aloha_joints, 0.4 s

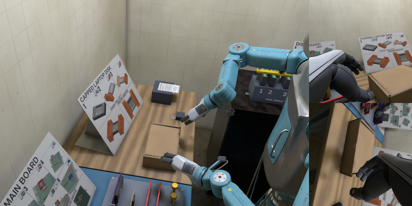R joints 84 25 -98 113 35 -83 31, 480 -87 124, 30 -52 -80, 64 73 -23, 30, tips 15 24 124, 21 69 125, 4 69 125. L joints 22 60 -50 120 -25 -29 118, 490 187 124, 45 -58 -68, -88 -17 -44, 56, tips 15 -11 125, 21 -82 125, 4 -82 126. Torso joints 324. Base. Camera 390 929 939, 20 -78 -59, -95 -30 7
[0.392, 1.052, -0.880, 2.098, -0.428, -0.508, 2.055, 0.59, 0.015, -0.011, 0.125, 0.021, -0.082, 0.125, 0.004, -0.082, 0.126, 1.462, 0.441, -1.711, 1.980, 0.605, -1.446, 0.539, 0.31, 0.015, 0.024, 0.124, 0.021, 0.069, 0.125, 0.004, 0.069, 0.125, 0.324, 0.000, 0.000, 0.000]

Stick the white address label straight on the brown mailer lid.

[0.743, 1.156, -1.153, 2.031, -0.078, -0.336, 1.756, 0.59, 0.015, -0.011, 0.125, 0.021, -0.082, 0.125, 0.004, -0.082, 0.126, 1.530, 0.513, -1.834, 2.080, 0.544, -1.455, 0.335, 0.31, 0.015, 0.024, 0.124, 0.021, 0.069, 0.125, 0.004, 0.069, 0.125, 0.324, 0.000, 0.000, 0.000]
